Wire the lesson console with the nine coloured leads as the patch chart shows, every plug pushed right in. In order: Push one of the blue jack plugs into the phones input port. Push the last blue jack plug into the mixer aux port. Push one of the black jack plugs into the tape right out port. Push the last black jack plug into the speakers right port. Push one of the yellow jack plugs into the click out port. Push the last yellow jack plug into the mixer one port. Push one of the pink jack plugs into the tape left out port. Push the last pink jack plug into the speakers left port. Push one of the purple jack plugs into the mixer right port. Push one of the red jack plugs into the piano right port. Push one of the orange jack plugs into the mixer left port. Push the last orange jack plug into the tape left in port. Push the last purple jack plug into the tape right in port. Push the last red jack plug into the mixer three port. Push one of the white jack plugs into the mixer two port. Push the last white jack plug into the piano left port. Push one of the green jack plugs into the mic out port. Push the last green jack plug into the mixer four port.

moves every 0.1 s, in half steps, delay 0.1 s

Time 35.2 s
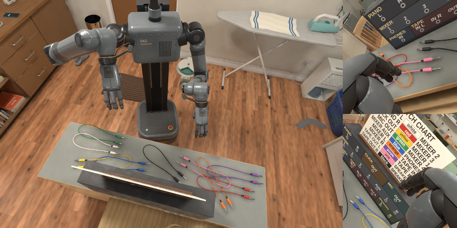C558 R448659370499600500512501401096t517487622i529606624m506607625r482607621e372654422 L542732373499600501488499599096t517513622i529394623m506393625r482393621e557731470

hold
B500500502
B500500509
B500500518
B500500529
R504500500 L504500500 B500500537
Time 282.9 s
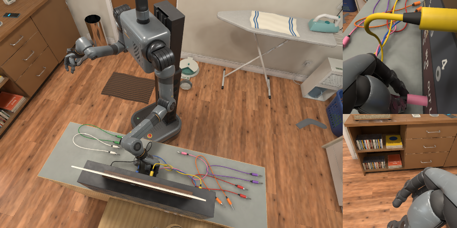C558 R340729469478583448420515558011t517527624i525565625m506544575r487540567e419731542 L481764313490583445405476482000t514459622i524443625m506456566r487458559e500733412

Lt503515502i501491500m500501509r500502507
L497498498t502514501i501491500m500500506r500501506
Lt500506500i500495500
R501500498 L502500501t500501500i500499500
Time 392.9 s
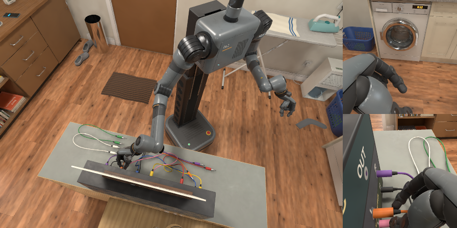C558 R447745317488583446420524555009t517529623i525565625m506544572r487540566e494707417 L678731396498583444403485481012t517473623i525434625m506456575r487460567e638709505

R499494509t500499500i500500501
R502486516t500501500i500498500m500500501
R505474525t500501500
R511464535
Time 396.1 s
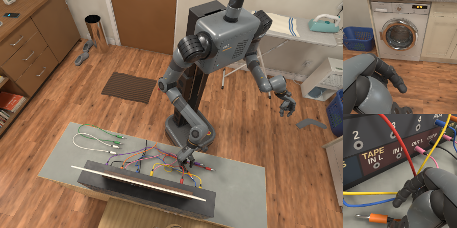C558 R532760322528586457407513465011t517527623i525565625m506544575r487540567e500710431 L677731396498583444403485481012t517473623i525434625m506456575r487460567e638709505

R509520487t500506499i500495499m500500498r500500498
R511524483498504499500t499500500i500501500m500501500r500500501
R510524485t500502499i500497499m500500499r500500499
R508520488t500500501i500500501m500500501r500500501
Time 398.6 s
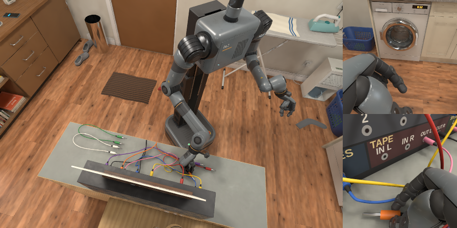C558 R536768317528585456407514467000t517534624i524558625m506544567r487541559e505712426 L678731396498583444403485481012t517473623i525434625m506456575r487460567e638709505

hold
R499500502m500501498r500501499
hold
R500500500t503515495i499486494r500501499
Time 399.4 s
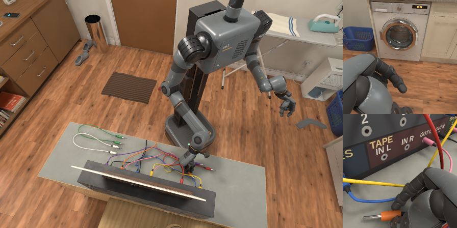C558 R535767317527586456406514468001t515534624i525558625m506545563r486543556e504712426 L677731396498583444403485481012t517473623i525434625m506456575r487460567e638709505

R495454508500510500500
R489448510500516500500
R483452508500522500500e510502499
R482462505500530500500e507502485
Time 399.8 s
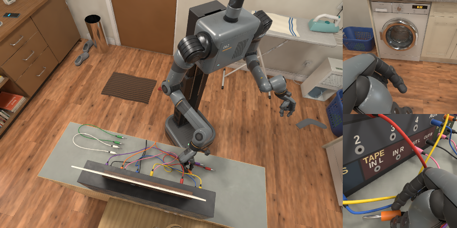C558 R533757319523586453403514478001t515535624i525558625m506545564r486543557e506712428 L677731396498583444403485481012t517473623i525434625m506456575r487460567e638709505

R480470501500534500500t503510497r500500501e506502475
R479478499500536500500t503511497i499489497e516504475
R479482499499536502500t503510497i499490497r500500499e527506477
R484488502499532502500t502509498i499491497r500500499e528508482
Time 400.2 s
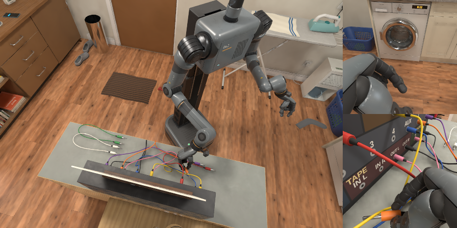C558 R528751319510585449401514504000t515535624i524558626m506545564r486543558e509713423 L677731396498583444403485481012t517473623i525434625m506456575r487460567e638709505

R489494502502524501500
R493496500502514501500t503509498r500500501
hold
hold
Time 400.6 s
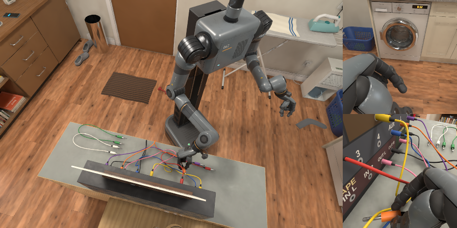C558 R526750319503586449402513516001t514534624i524558626m506545564r486543558e512714421 L677731396498583444403485481012t517473623i525434625m506456575r487460567e638709505

hold
R500500504498510499500
R496502507498520499500
R495504508499528502500
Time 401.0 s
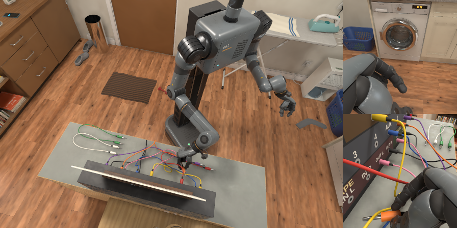C558 R525751319500585448404514523001t515534624i524558626m506545564r486543558e514714421 L677731396498583444403485481012t517473623i525434625m506456575r487460567e638709505

R495508508499534502500
R496512507497538501500
R495518504499536502500
R492522490499530502500
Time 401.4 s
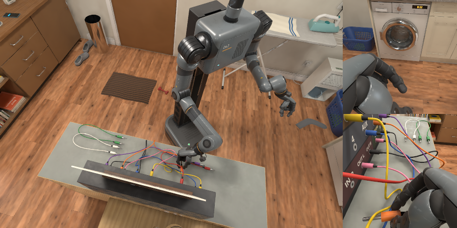C558 R524753321486585449413514547001t515534624i524558626m506545564r486543558e522715417 L677731396498583444403485481012t517473623i525434625m506456575r487460567e638709505

R491526477499524502500
R491528466500518500500
R493524462500512500500
R493518470498508499500t502510497i499491497
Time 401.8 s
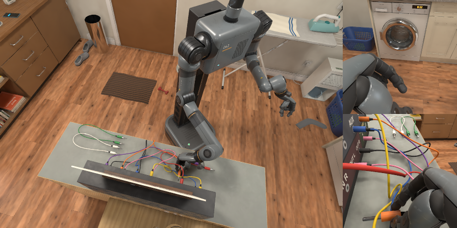C558 R522759314478585451420514559001t515535624i524558626m506545564r486543558e527713408 L677731396498583444403485481012t517473623i525434625m506456575r487460567e638709505

R497510482498506499500t502509497
R498504492
Rt503509498
hold
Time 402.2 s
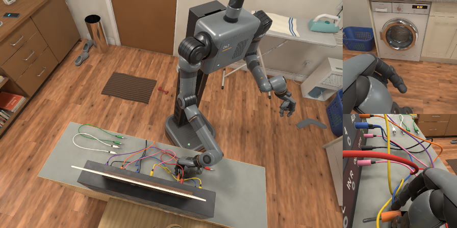C558 R521760312477584451422515561000t514535624i524558626m506545564r486543558e528713405 L677731396498583444403485481012t517473623i525434625m506456575r487460567e638709505

hold
R500500493499502502500
R500500486497504501500
R499500480497506501500
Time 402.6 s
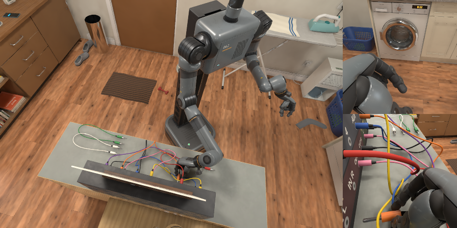C558 R521760310476584451423515562000t514535624i524558626m506545564r486543558e529712403 L677731396498583444403485481012t517473623i525434625m506456575r487460567e638709505

R498500477497506501500
R498500477
R497500482
R496500488
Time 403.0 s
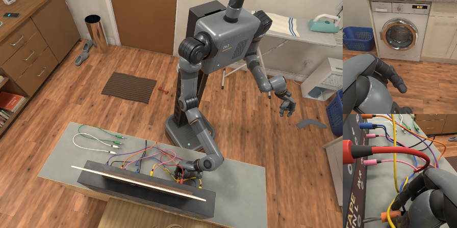C558 R520760306475583451425515564000t514535624i524558626m506545564r486543558e530711399 L677731396498583444403485481012t517473623i525434625m506456575r487460567e638709505

R498500492
R499500494
hold
hold
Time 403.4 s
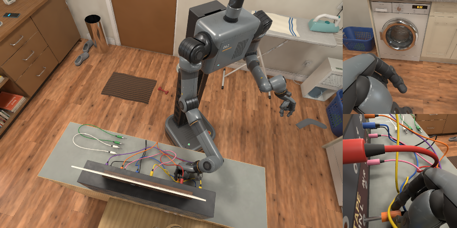C558 R520760304475583450425515564000t514535624i524558626m506545564r486543558e530710398 L677731396498583444403485481012t517473623i525434625m506456575r487460567e638709505

hold
R500500496
R499502490e493494488
R499502487
R498502489
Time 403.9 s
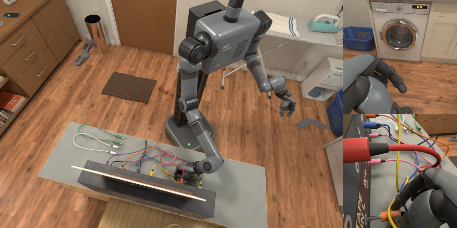C558 R520760303475583450425515564000t514535624i524558626m506545564r486543558e529709396 L677731396498583444403485481012t517473623i525434625m506456575r487460567e638709505

R500502493
Rt503510497i499490496
Rt504511497i499488496
Rt504513496i499487495r500500499
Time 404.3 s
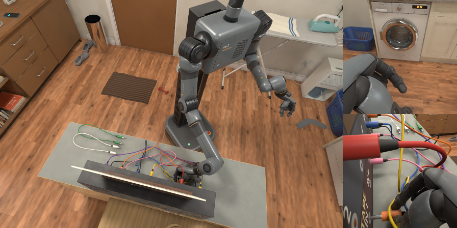C558 R520761302475583451425515564000t514536624i525559626m506545564r486543558e529709395 L677731396498583444403485481012t517473623i525434625m506456575r487460567e638709505

Rt504514496i499485495
R499500497t504520493i498479491
Rt505522492i498477490m500500499
R500500493t505522491i498476489
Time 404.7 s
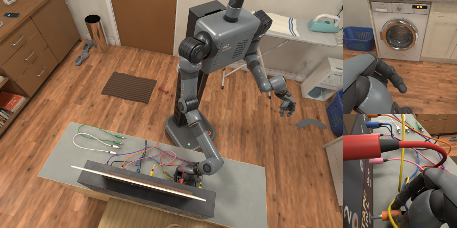C558 R520761302475583450425515564000t513537624i524558626m506545564r486543557e529709395 L677731396498583444403485481012t517473623i525434625m506456575r487460567e638709505

R499500490
R500500488
R500500486
R500500486
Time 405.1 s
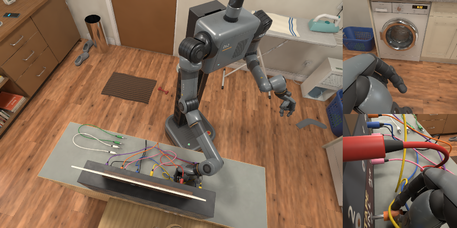C558 R519760302474583451425515564000t512539623i524558625m506545563r486543557e530709394 L677731396498583444403485481012t517473623i525434625m506456575r487460567e638709505

Rt507517494i498479491
Rt507512497i499484494m500500501
Rt506506499i499489496m500499502r500500501
Rt506504499i499491497m500499504r500499503
Rt506505499i499490497m500499504r500499504
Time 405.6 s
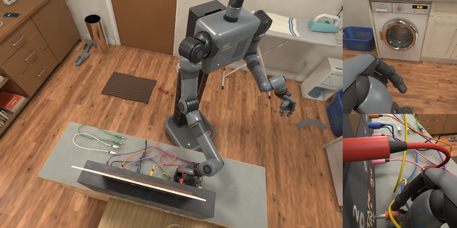C558 R520760301474583451425515564000t513540623i525559626m506544566r487542558e530708393 L677731397498583444403485481012t517473623i525434625m506456575r487460567e638709505

Rm500500503r500499503
R499504494m500500502
R499504497
R499504497
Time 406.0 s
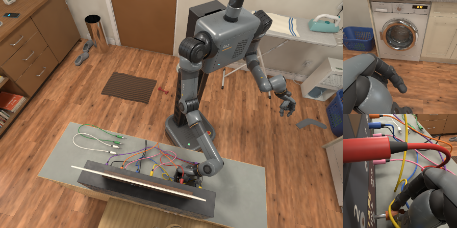C558 R520760301474583450425515564000t514539623i525559626m506544569r487541561e530709393 L677731397498583444403485481012t517473623i525434625m506456575r487460567e638709505

R499504497
R501504498t503504499i499491497r500500501
Rt503499500i500496498m500500503r500499503
Rt503494500i500501499m500500505r500499505
Rt502492500i500503499m500500505r500499505
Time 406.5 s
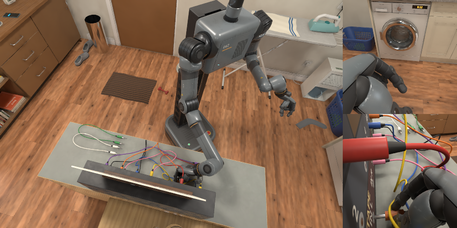C558 R519760301475583450425515564000t516537623i525559625m506544572r487540564e530709394 L677731396498583444403485481012t517473623i525434625m506456575r487460567e638709505

Rt501493500i500503499r500500503
R500500500t501494501i500503500
hold
hold
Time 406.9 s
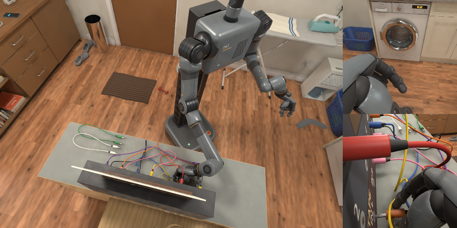C558 R520760301475583450425515564007t517530624i525562625m506544575r487540567e530709394 L677731396498583444403485481012t517473623i525434625m506456575r487460567e638709505

R500502504t500498500
R499502509499496497500t500499500
R499502513497494493500
R500502519495492492500
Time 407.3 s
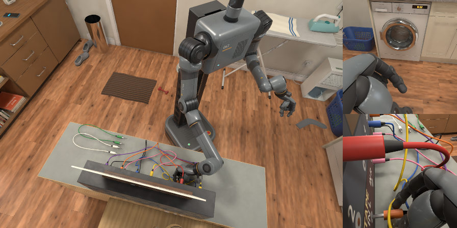C558 R520760302478583449424518562007t517529624i525562625m506544575r487540567e528710397 L677731396498583444403485481012t517473623i525434625m506456575r487460567e638709505

R499504521497490493500t500501500
R500506519497490493500
R499508513497492493500
R499508509
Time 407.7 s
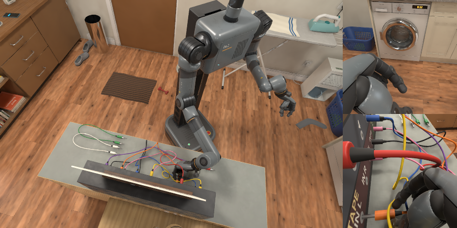C558 R520762306486583446420523556007t517530624i525563625m506544575r487540567e525712404 L677731396498583444403485481012t517473623i525434625m506456575r487460567e638709505

R498506506499498497500t500501500
Ri500499500
hold
hold
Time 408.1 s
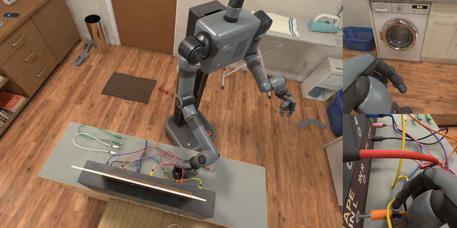C558 R520762307487583445420524555006t517531624i525562625m506544575r487540567e525713405 L677731396498583444403485481012t517473623i525434625m506456575r487460567e638709505

hold
R499498502
R500496504t500503500i500498500
Rt499505500i499495500
R500498500t499505500
Rt500505500i500495500
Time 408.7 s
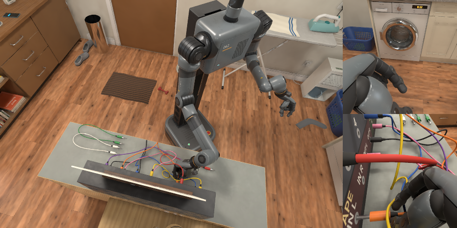C558 R520762307487583445420524555000t517535624i524558625m506544575r487540567e525713406 L677731396498583444403485481012t517473623i525434625m506456575r487460567e638709505

Rt500505500i499495500
Rt500505500i499494500
Rt501504499i500495499
Rt501510497i499489496m500500498r500500498
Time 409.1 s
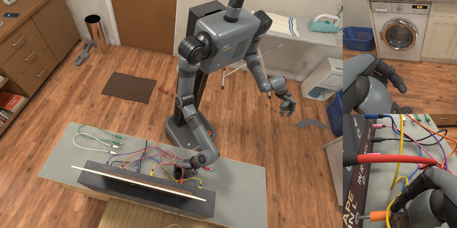C558 R520762307487583445420524555000t516537624i524555626m506544575r487540567e525713406 L677731396498583444403485481012t517473623i525434625m506456575r487460567e638709505

R500500500t502514495i499485494m500500497r500500497
Rm500500497r500500497
Rm500500497r500500497
Ri499487495m500500497r500500497
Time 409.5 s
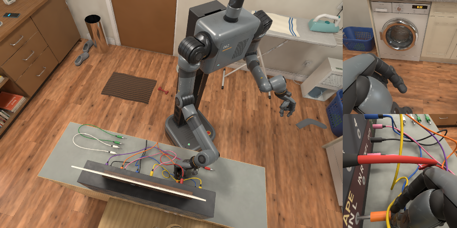C558 R520762307487583445420524555000t516538624i524554626m506544571r487540564e525713406 L677731396498583444403485481012t517473623i525434625m506456575r487460567e638709505

Rm500500497r500500497
hold
Rm500500497r500500497
Rt503515495i499485494m500500497
R500498500t503517495i499483493m500500497r500501497
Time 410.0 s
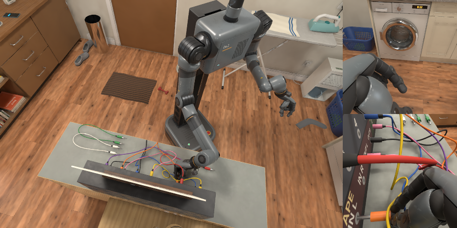C558 R520762307487583445420524555000t516538624i524554626m506544568r487540560e525713406 L677731396498583444403485481012t517473623i525434625m506456575r487460567e638709505

R501496498m500500497
R502494494t503517494m500501498r500501499
R503494492r500501499
R500496488
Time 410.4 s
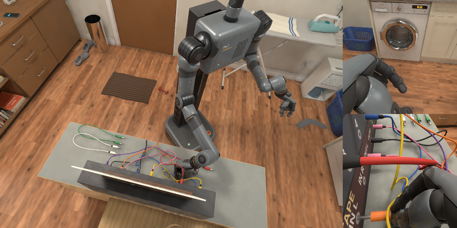C558 R520761307487583446420524555000t515540624i524554626m506545564r487542557e525712405 L677731396498583444403485481012t517473623i525434625m506456575r487460567e638709505

R499498483t503512496i499486495r500501500
R499500480t503506498i499491497m500500502r500500501
R497500475m500499503r500499503
R496502469
